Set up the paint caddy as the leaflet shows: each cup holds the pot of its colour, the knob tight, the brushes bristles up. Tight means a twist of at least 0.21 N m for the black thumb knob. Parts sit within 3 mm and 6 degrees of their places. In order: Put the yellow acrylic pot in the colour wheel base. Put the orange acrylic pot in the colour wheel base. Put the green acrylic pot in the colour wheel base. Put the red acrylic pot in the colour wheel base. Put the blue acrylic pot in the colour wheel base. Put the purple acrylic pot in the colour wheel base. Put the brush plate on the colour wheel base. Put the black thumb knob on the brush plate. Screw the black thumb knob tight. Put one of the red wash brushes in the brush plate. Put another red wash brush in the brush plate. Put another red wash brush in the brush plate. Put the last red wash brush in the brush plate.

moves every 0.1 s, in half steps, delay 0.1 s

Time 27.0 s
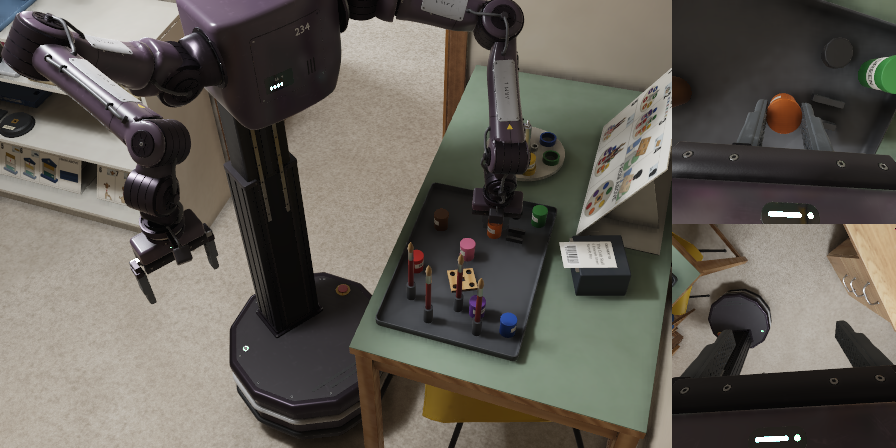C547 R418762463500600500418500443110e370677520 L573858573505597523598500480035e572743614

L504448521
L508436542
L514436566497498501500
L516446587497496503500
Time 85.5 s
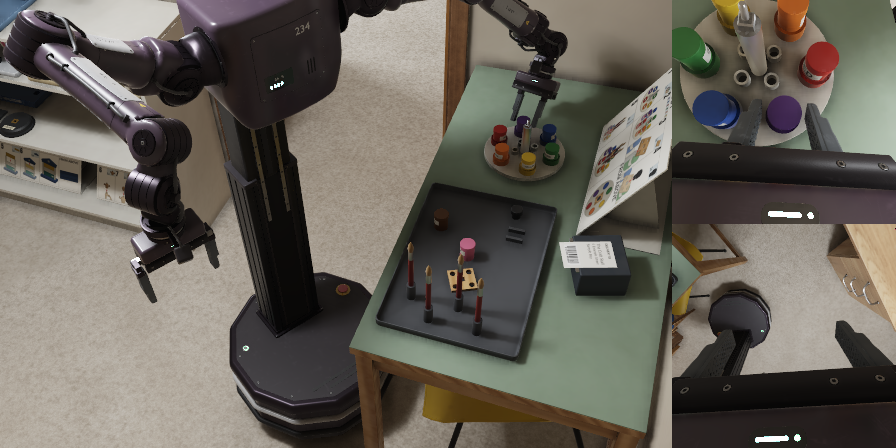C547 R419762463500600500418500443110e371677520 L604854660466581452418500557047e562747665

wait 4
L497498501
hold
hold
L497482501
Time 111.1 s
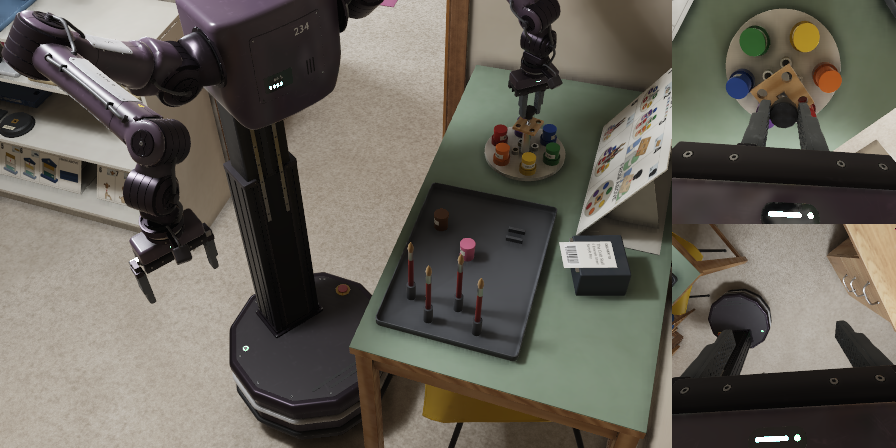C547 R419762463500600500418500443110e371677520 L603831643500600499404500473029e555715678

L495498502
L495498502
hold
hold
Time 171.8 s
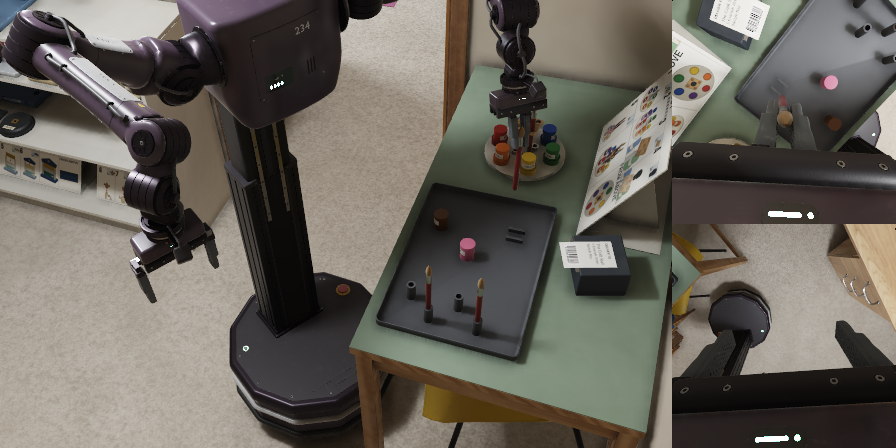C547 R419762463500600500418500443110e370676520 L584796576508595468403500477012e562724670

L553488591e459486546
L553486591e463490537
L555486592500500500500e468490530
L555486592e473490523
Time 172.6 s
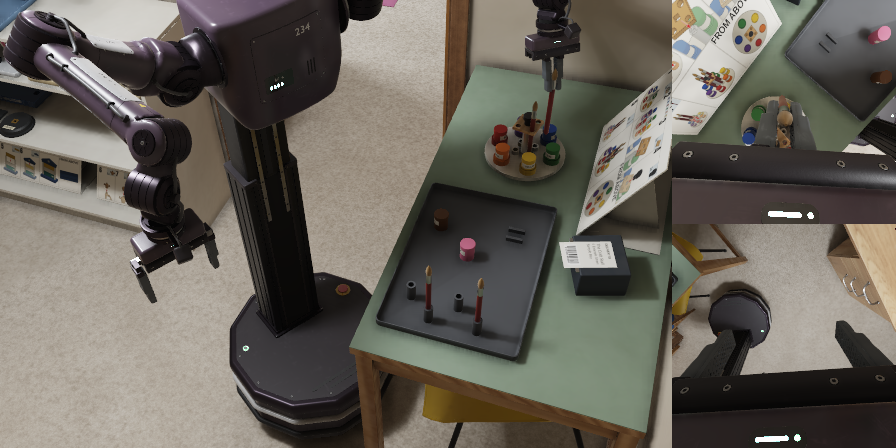C547 R419762463500600500418500443110e371677520 L609790617507595468402500478012e547718686

L527514596
L506530585503502499500
L485542567502504501500
L477544545
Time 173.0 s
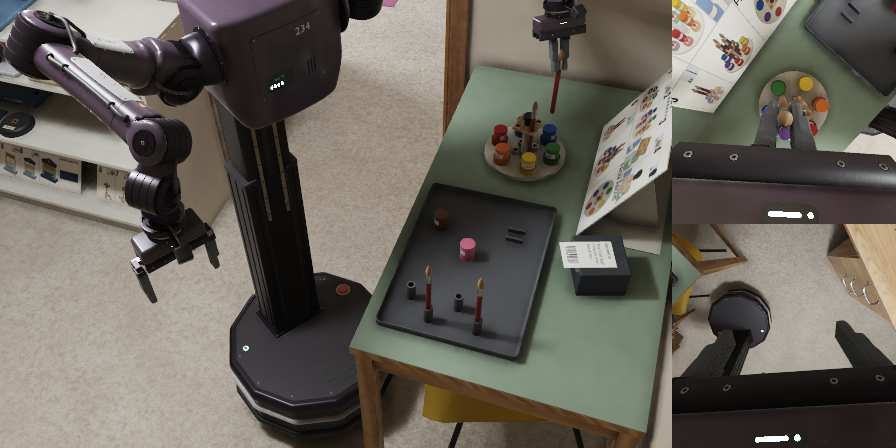C547 R419762463500600500418500443110e371677520 L615792635507595469402500479012e543716689

L476540527501502498500
L480528511
L488518504
hold
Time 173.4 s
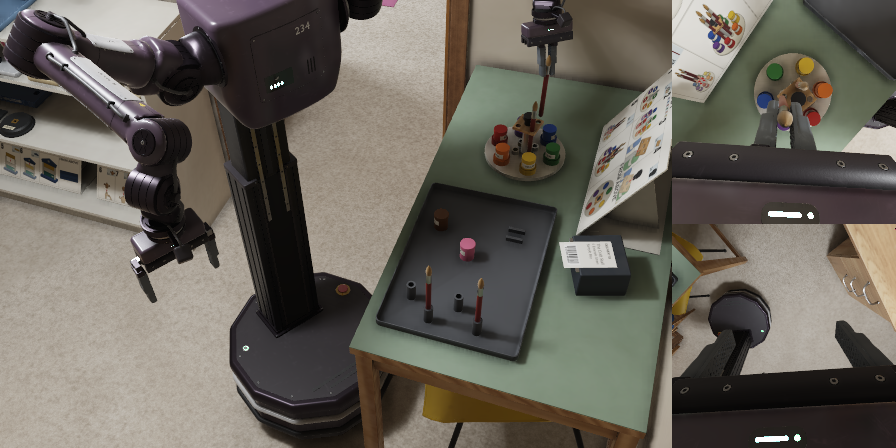C547 R419762463500600500418500443110e371677520 L611803644506595470402500482012e539715691

hold
L497498501
hold
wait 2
L496498498
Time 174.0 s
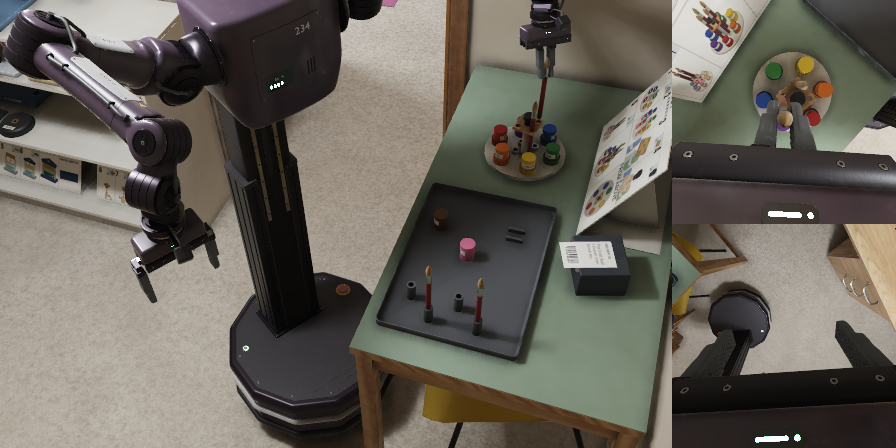C547 R419762463500600500418500443110e371677520 L610804644506595470402500482012e539715691

hold
hold
L496498500
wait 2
L497502501500502500500
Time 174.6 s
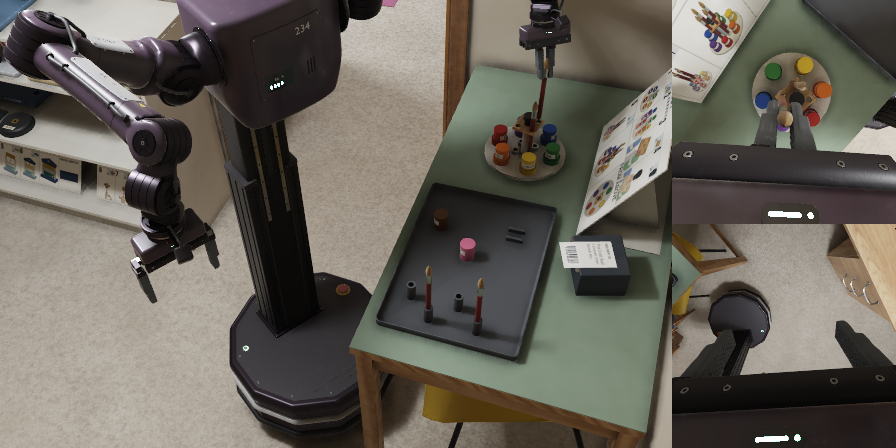C547 R419762463500600500418500443110e371677520 L610804644506595470402500482012e539715691

L497508501499502502500
L497512501
L497512501
L497512501
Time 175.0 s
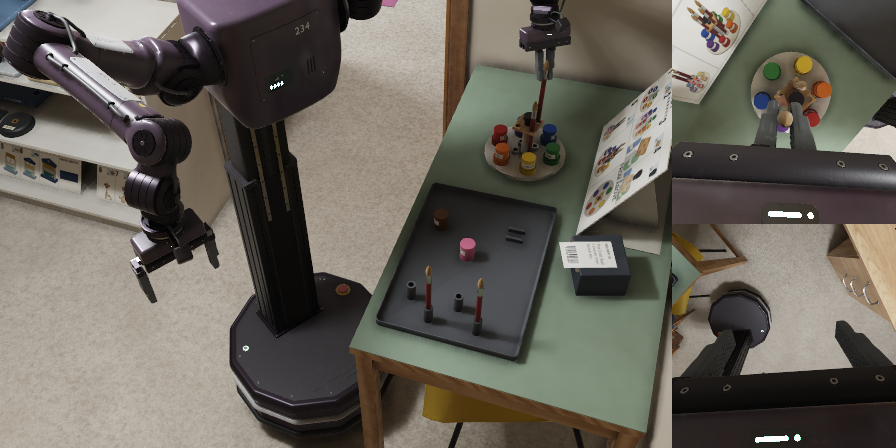C547 R419762463500600500418500443110e371677520 L610806644505595469402499483012e540715691

L497514501
L497508501
hold
hold
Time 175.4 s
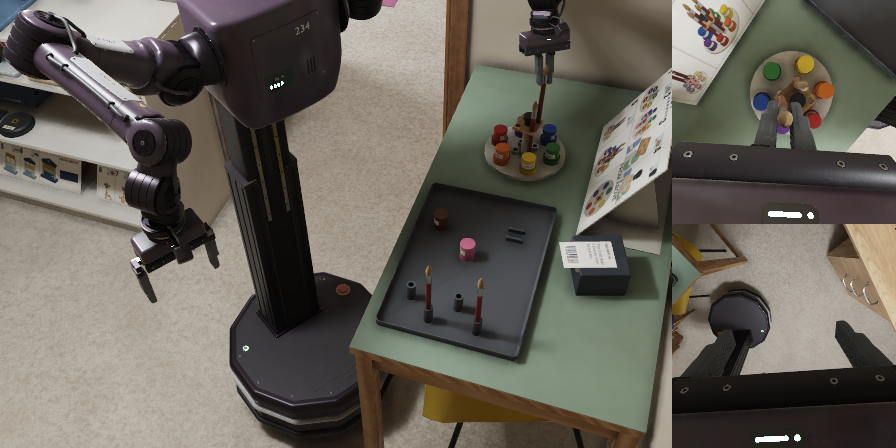C547 R419762463500600500418500443110e371677520 L610809644505595469402499482012e541716690

L497514501
L497532501
L497548501
L497556501e517518490
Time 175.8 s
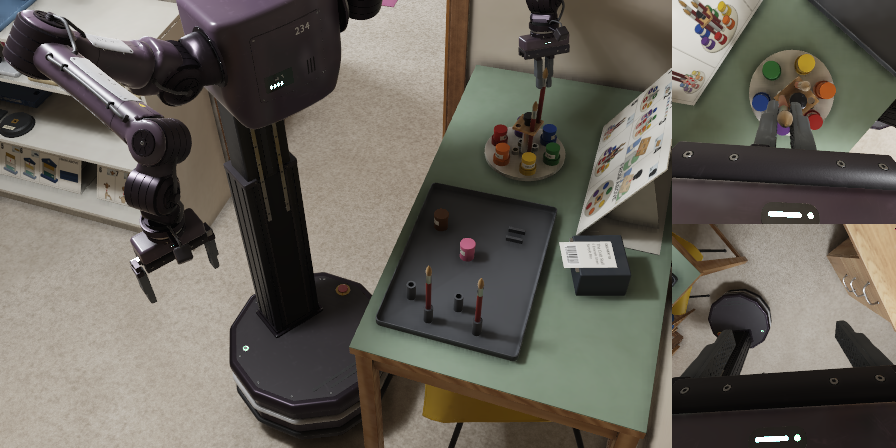C547 R419762463500600500418500443110e371677520 L610811644505595469402499482012e542716690

L497554501e517516490
L497548501e514514493
L496534500e512510492
L497522501
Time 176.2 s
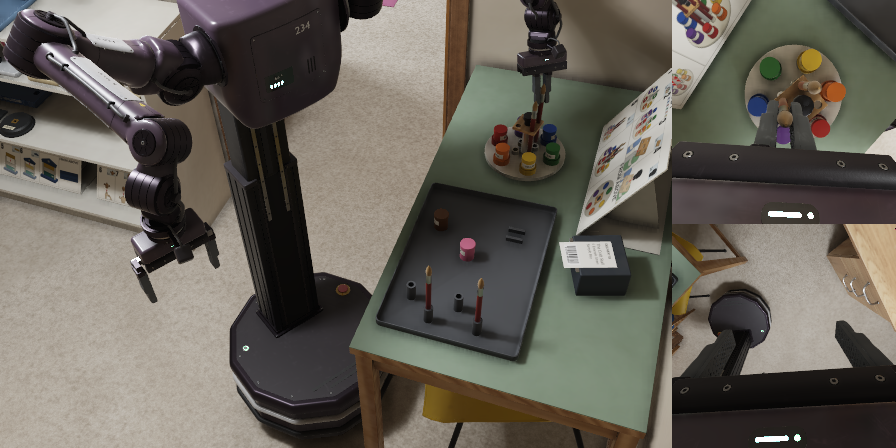C547 R419762463500600500418500443110e371676520 L610825644505595469402499483012e545720688

L497516501
L496514500501500498510
L497506501501500498509
L497500501500500500500
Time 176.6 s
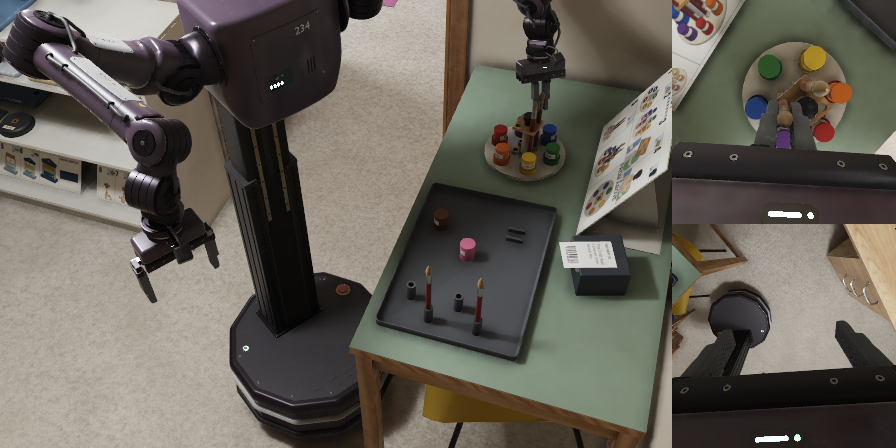C547 R419762463500600500418500443110e371676520 L610829644505595470402500483012e547721686

hold
hold
hold
hold
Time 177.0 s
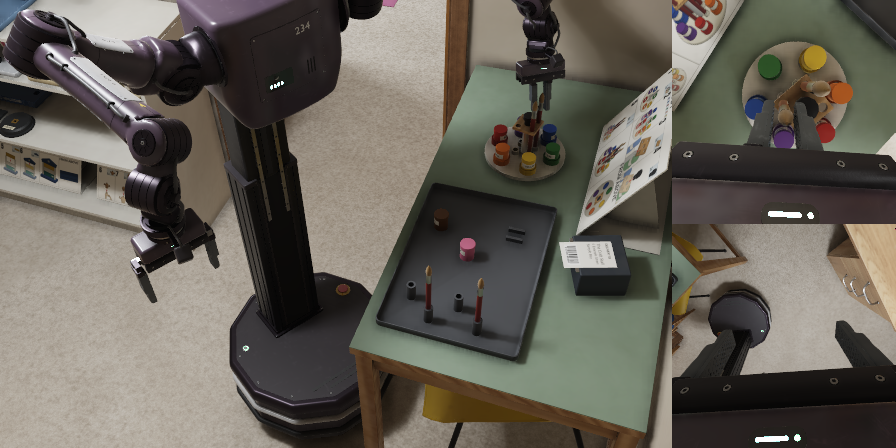C547 R419762463500600500418500443110e371676520 L610830644505595470402500483021e547721686

hold
hold
L495482507
L495464511
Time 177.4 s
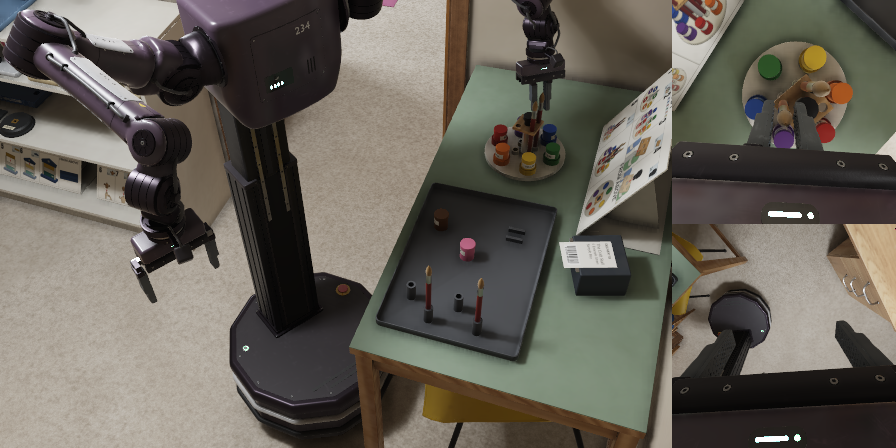C547 R419762463500600500418500443110e371676520 L610830644505595470402500483021e547721686

L493450517
L492440518
L492438514
L490440504
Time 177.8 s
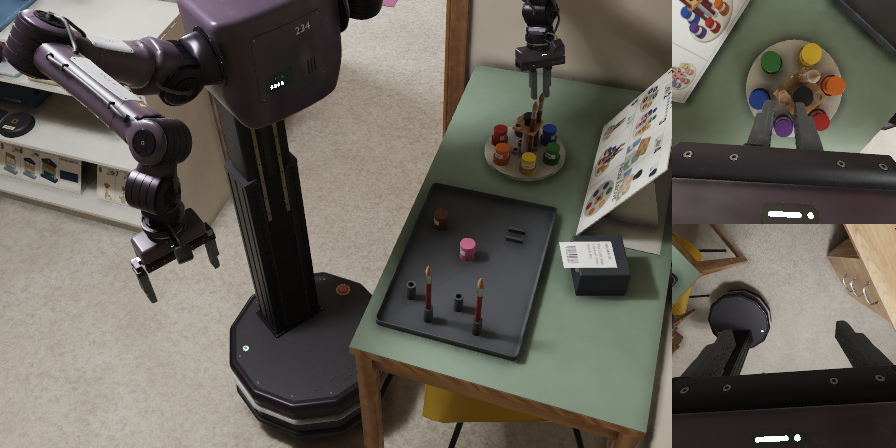C547 R419762463500600500418500443110e371676520 L609820647506595470402500482021e542717690

L481436483
L472430458e481498509
L465436433
L459448416500498500500
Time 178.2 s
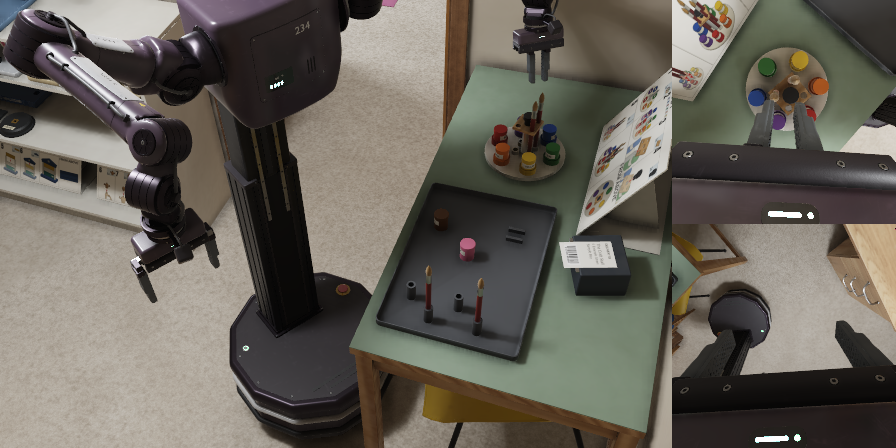C547 R419762463500600500418500443110e371676520 L606805644505595470402500483021e537715693

L457466406
L457482400
L459494396
L460502397500500500507
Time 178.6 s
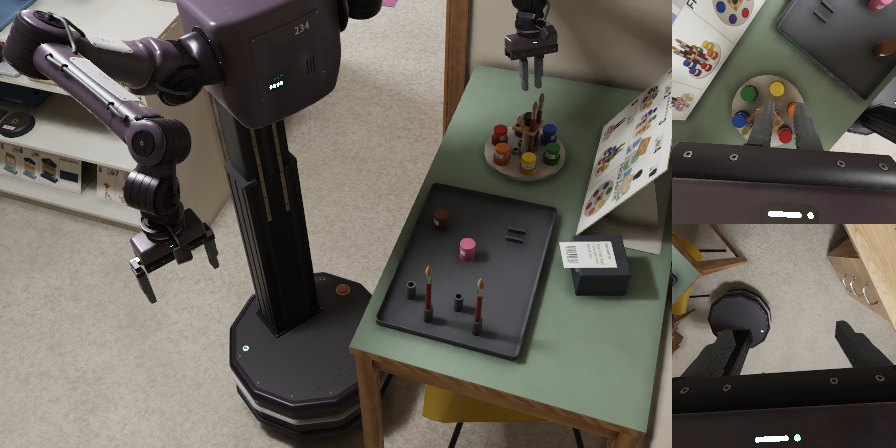C547 R418762463500600500418500443110e371676520 L598798626506595470402500481021e538716692

L460508397
L460510397
L460512399500498500500
L458514398
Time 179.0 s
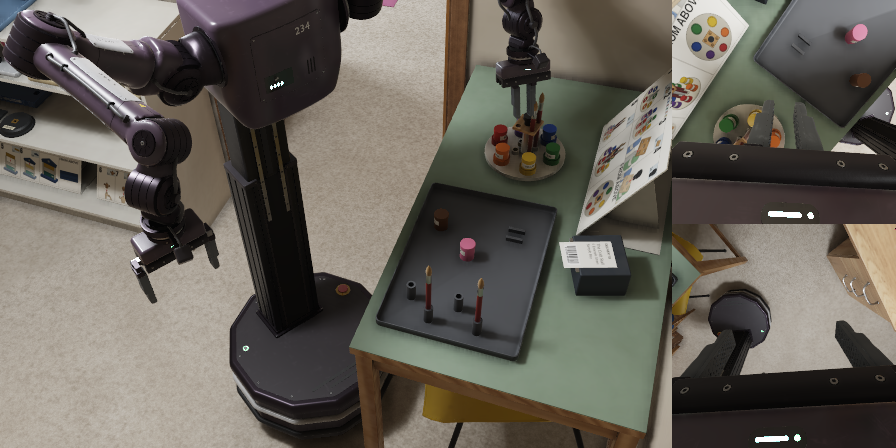C547 R419762463500600500418500443110e371676520 L589799600506595471402500481021e549719684

L457512400
L454512403500500500500
L447512404500498500500
L441512408
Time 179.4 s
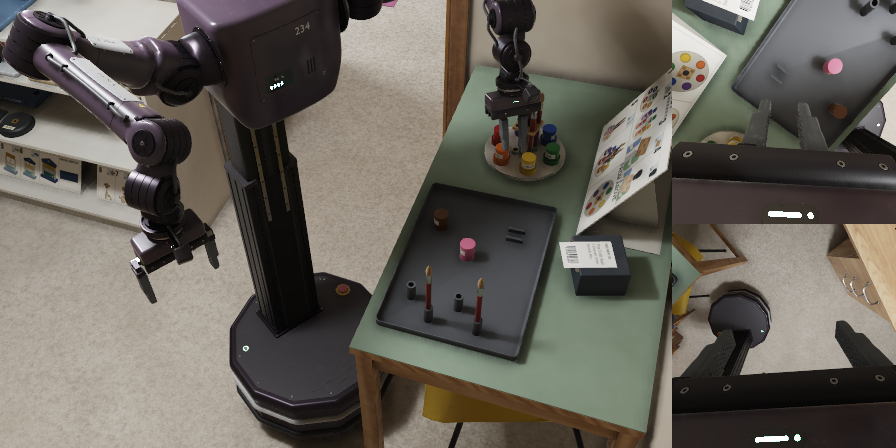C547 R419762463500600500418500443110e371676520 L579802577506596471402500480028e563725669

L434514414500498500500e543524407
L427516420
L424514421498498499500
L424518423
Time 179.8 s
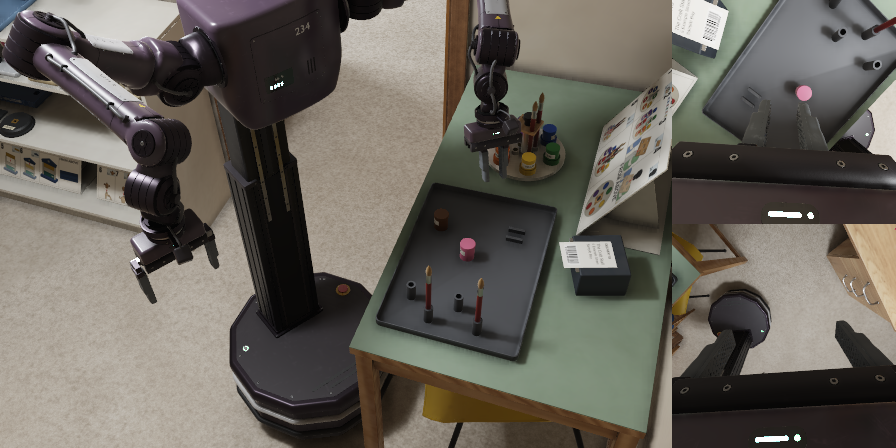C547 R419762463500600500418500443110e370677520 L565806557506596472402500479028e572730649

L424518423
L424518421498498499500
L424518421e495520387
L424518423e487516391
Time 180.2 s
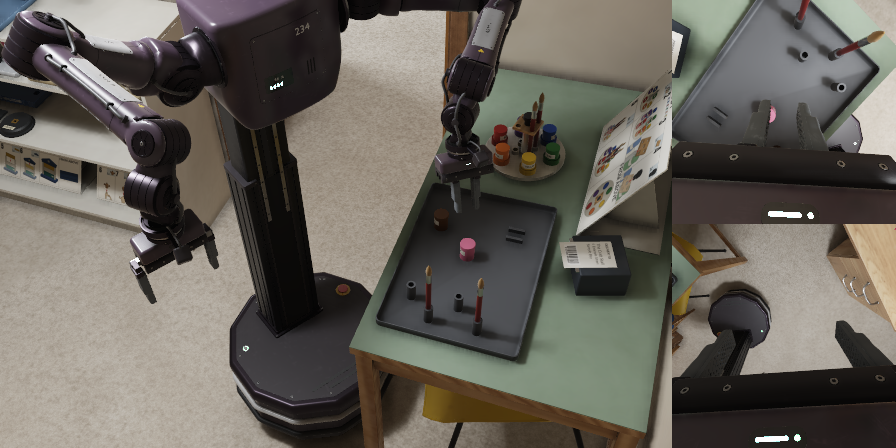C547 R418762463500600500418500443110e370677520 L549810540507595471403500477028e575737626

L428518427497500501500e476506395
L433520431497498501500e471498402
L448516444498498499500
L462512461
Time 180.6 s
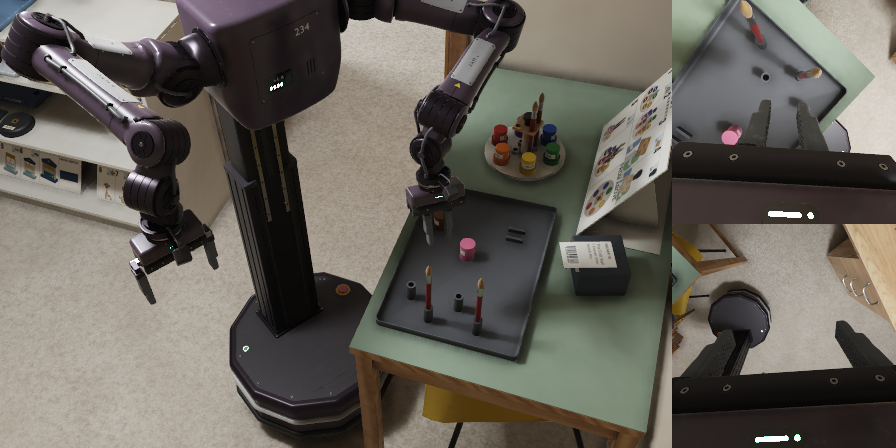C547 R418762463500600500418500443110e370677520 L533815522507595470403500476028e570738603

L477512477
L489510489
L496504498
hold
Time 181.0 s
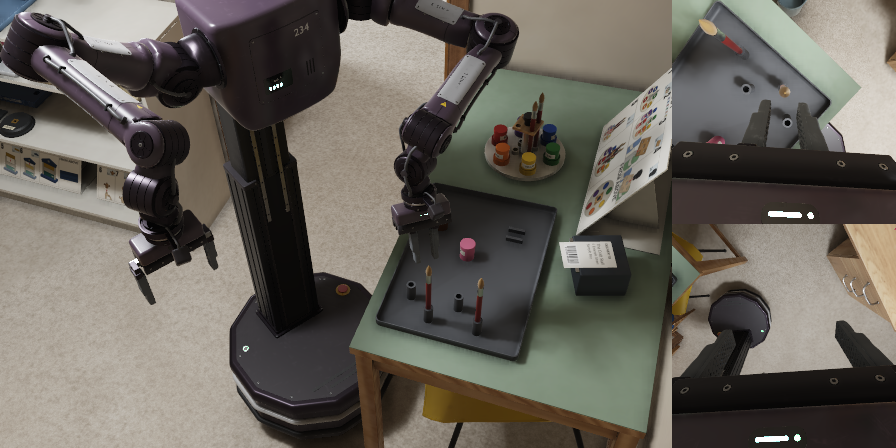C547 R418762463500600500418500443110e370677520 L527818516508595470403500476028e566740594

L499498502
hold
hold
hold
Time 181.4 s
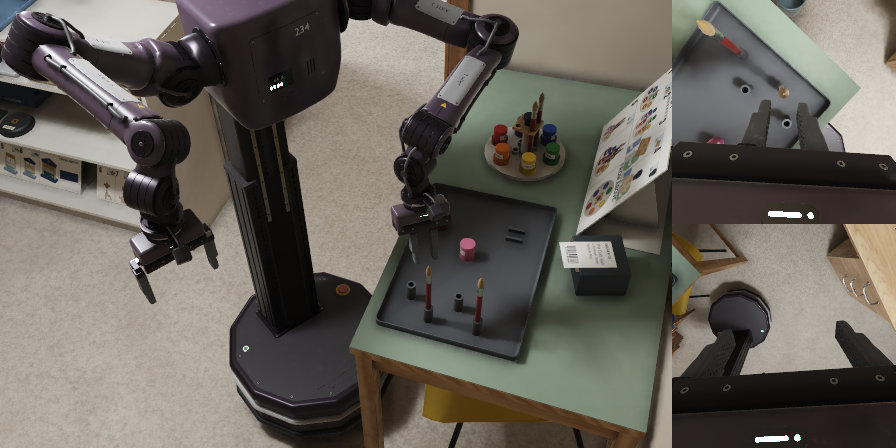C547 R418762463500600500418500443110e370677520 L527818515508595470403500476028e566740594

L502498505
L504498506
hold
hold
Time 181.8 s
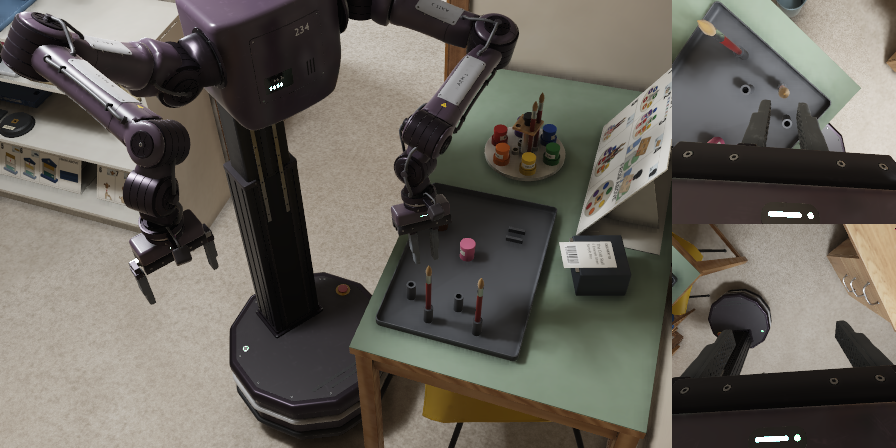C547 R418762463500600500418500443110e370677520 L527818515508595470403500476028e566740594

hold
L501518498
L503538493
L505552487
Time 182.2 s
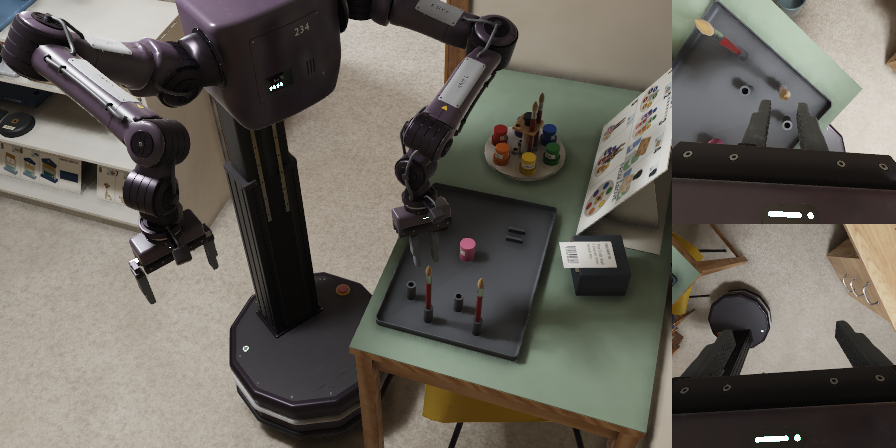C547 R418762463500600500418500443110e370677520 L527821515507595470403500476028e566741594

L504556484
L504544491
L502526494e494506493
L501512498
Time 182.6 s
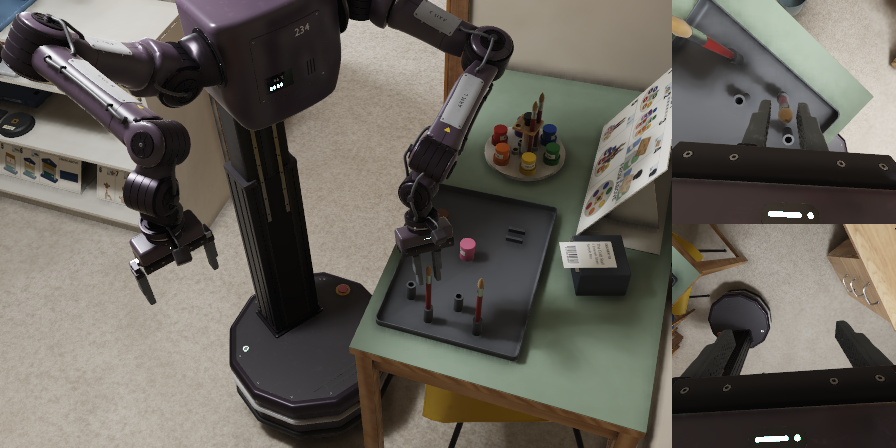C547 R418762463500600500418500443110e370677520 L528831511507595470403500476028e563746592

hold
hold
L500498504500500500495
hold
hold
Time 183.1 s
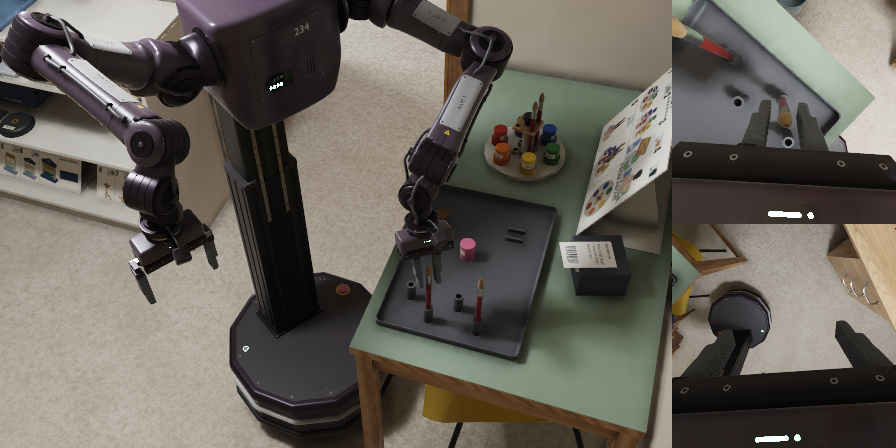C547 R418762463500600500418500443110e370676520 L528833511508595470403500476028e563746592

hold
L501498503500500500495
hold
L501498503497500501495
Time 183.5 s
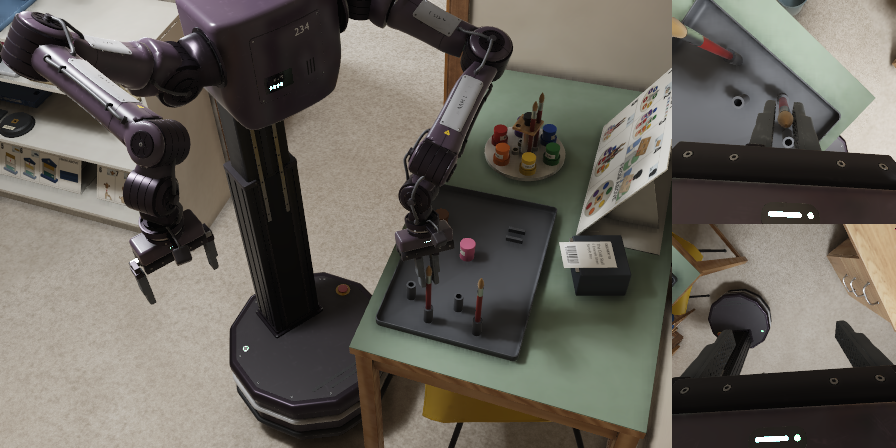C547 R418762463500600500418500443110e370676520 L528833511508595470403500476018e563746592

hold
L500500504500500500496
hold
L498498504500500500497
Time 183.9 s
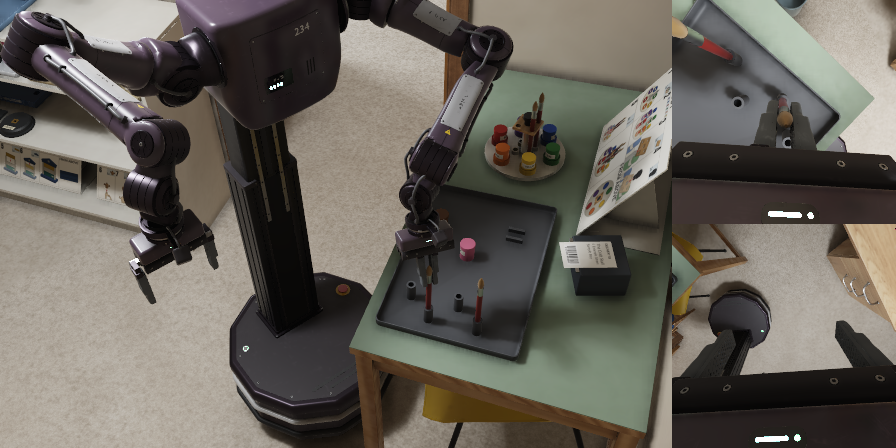C547 R418762463500600500418500443110e370676520 L528832511507595470403500476013e563746592

L501498503500500500497
L501498503500500500497
L501498503500500500497
L498498504500500500497
L501498503500500500497
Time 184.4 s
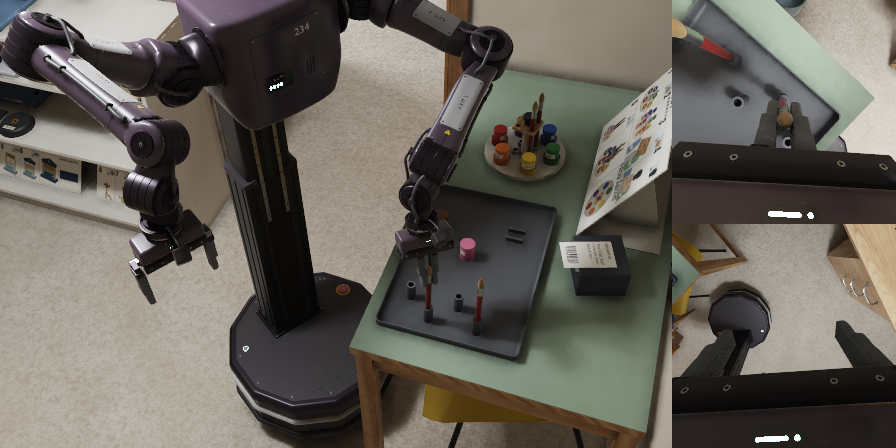C547 R418762463500600500418500443110e370676520 L528832511507595470403500476012e563746592

L501500503500500500497
L501500503500500500497
L498498504500500500505
hold
L501496503
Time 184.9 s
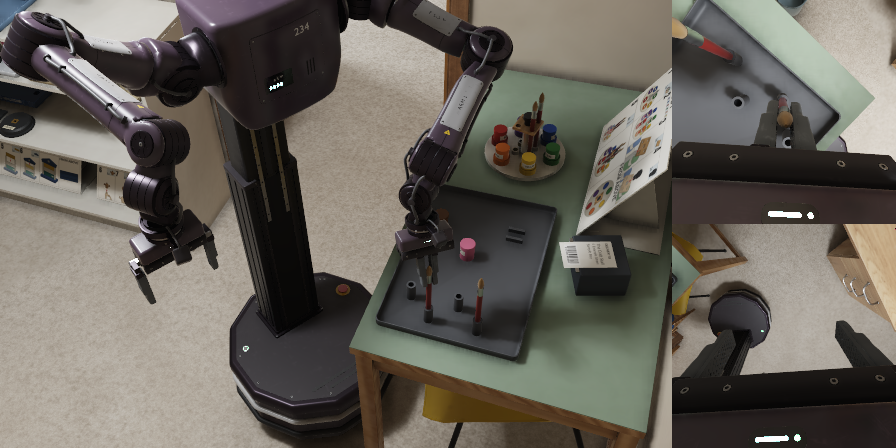C547 R418762463500600500418500443110e370676520 L528832511507595470403500476012e563746592

L501484503
L501466503
L500448504
L500438504
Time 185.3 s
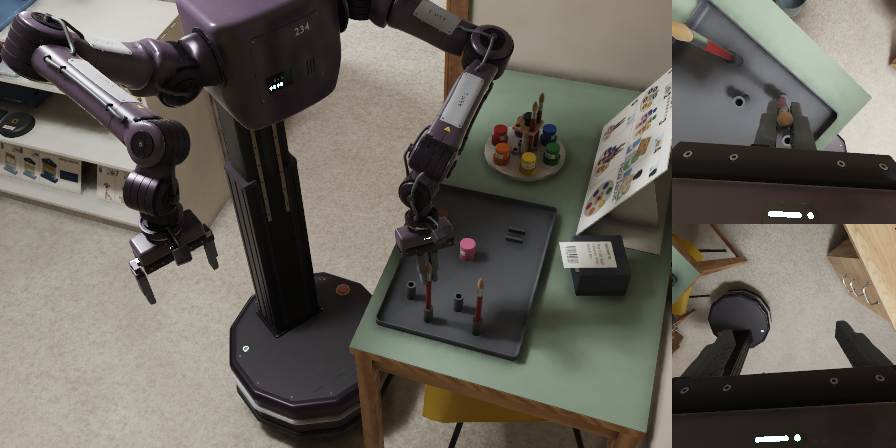C547 R418762463500600500418500443110e370676520 L528829511507595470403500476012e564745592

L505440509
L513442516e513470510
L530440532500498500500e523452527
L546438547500496500500e529444545
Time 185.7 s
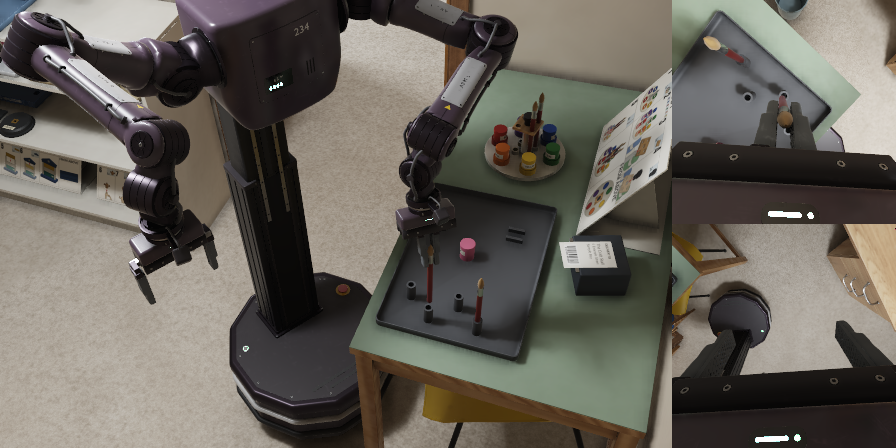C547 R418762463500600500418500443110e370677520 L529816513507595470403500476012e566739594

L558444563502494501500e529438560
L567452573502492501500e531452578
L570462577500490500500e526474589
L574476578500490500500e519488595
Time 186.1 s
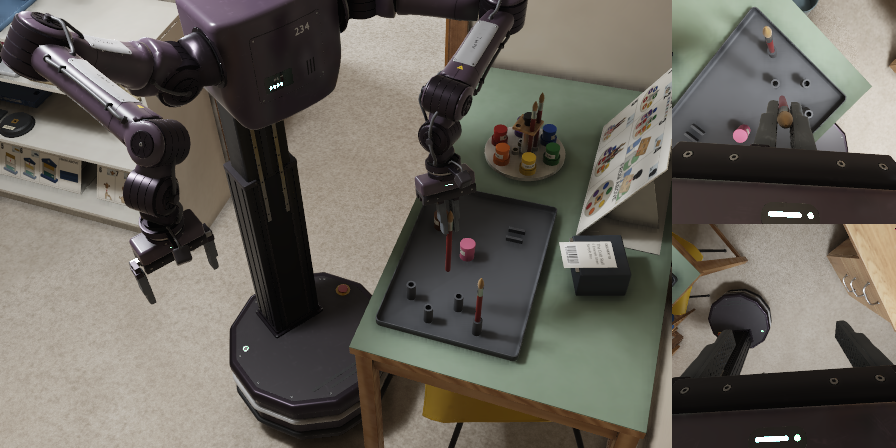C547 R418762463500600500418500443110e370676520 L542804525509595471404500472012e573727608

L576486579502490501500
L575496581502490501500
L572500582500490500500
L572500582500490500500
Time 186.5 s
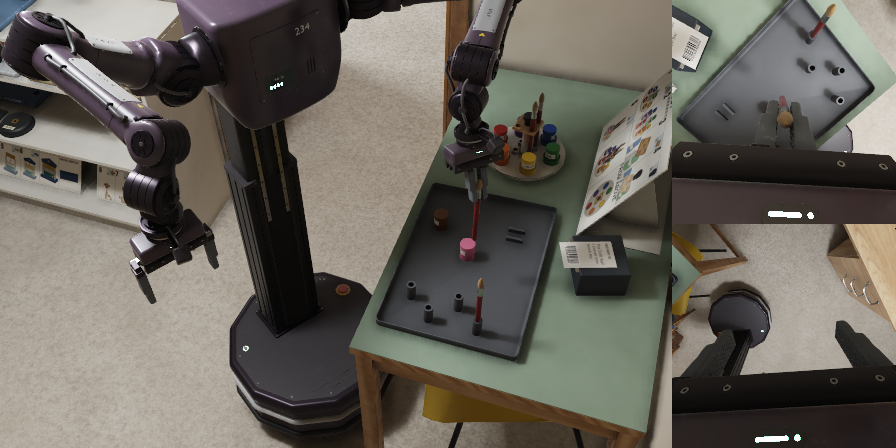C547 R418762463500600500418500443110e370677520 L558800542511595472407500464012e575725630

L571498584500488500500
L568498587498488499500
L565496588498488499500
L563494589499488497500
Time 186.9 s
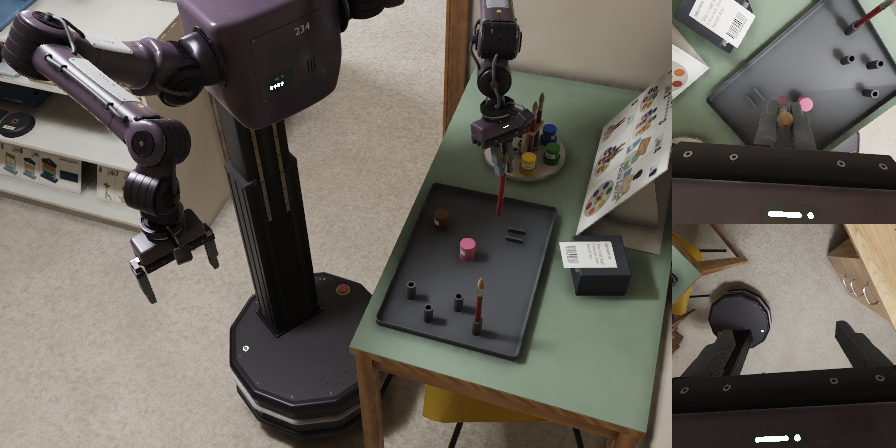C547 R419762463500600500418500443110e370677520 L574800560513595472410499457012e571726653

L557490593501486498500
L552488595500484500500
L544486598502484501500
L535484603502484501500
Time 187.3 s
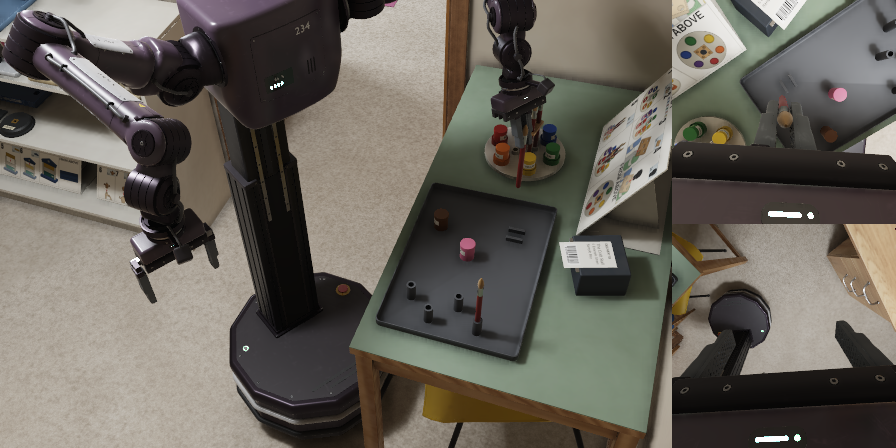C547 R419762463500600500418500443110e370676520 L587798581516595473415499447012e561725671

L524480605504484502500e448502558
L514478608506482502500e444502551
L506478606505482504500e441482549
L501482608505482504500e437458543
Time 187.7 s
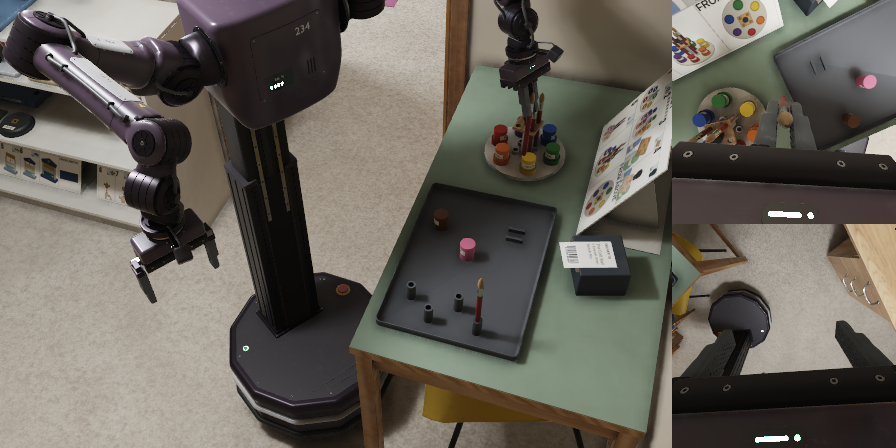C547 R419762463500600500418500443110e371677520 L593794604518596477423500437012e548725685

L501490608503480503500e433446537
L503498607502478501500e433460531
L508518596501478498500
L511538583497480497500
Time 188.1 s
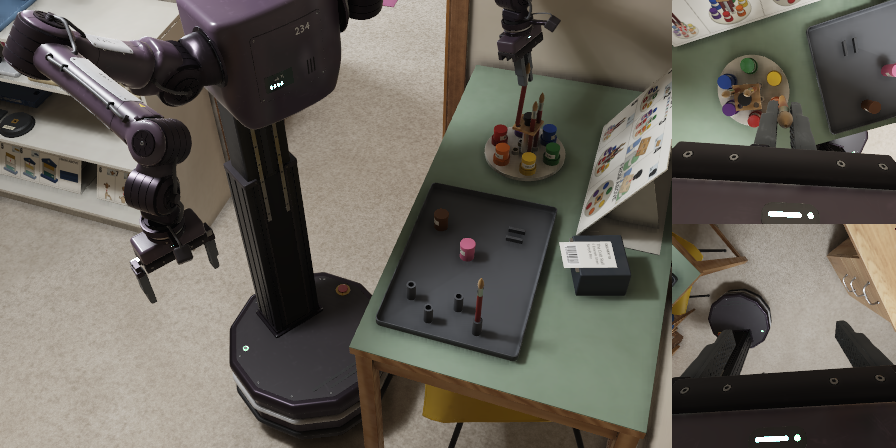C547 R419762463500600500418500443110e371677520 L594792627519597482433500426012e533715695

L514544560496486494500
L511540535496492494500
L506530518
L501520507501496498500
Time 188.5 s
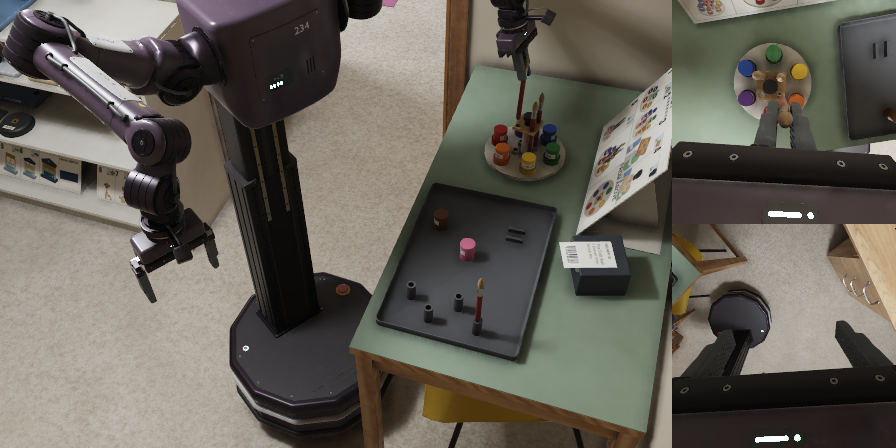C547 R419762463500600500418500443110e371677520 L597801641524595482442500419012e525715698

L498508504501498498500
hold
hold
L497498501
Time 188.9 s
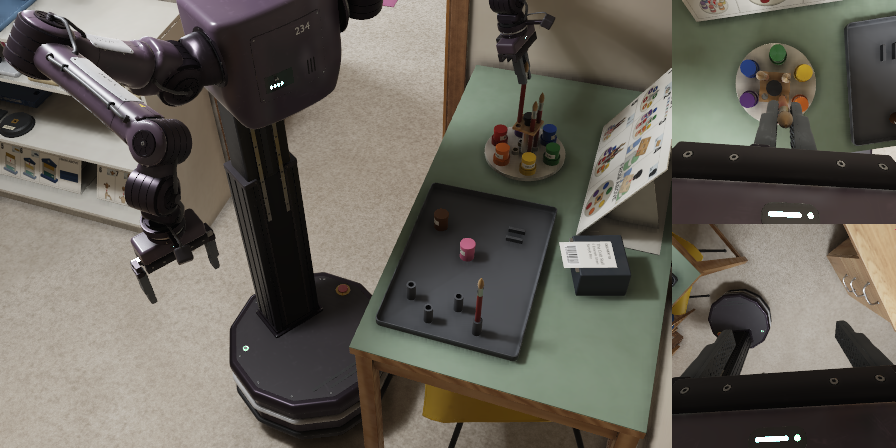C547 R419762463500600500418500443110e371677520 L598804642525595483443500418012e525715698

hold
hold
L498500499
L496500498
